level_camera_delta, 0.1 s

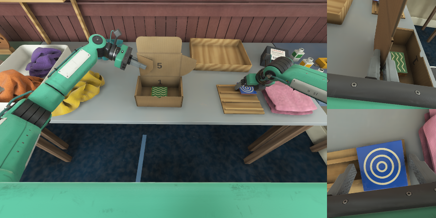R 431 553 536, 0 90 43, 100 1 -1, 96. L -91 438 566, 91 40 -11, -11 -1 -99, 6. Base. Head 0 54. Camera 1342, 0 81 59, 100 0 0

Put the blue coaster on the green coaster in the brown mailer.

R501500500500500500476 L500501500500500500494 B500500500
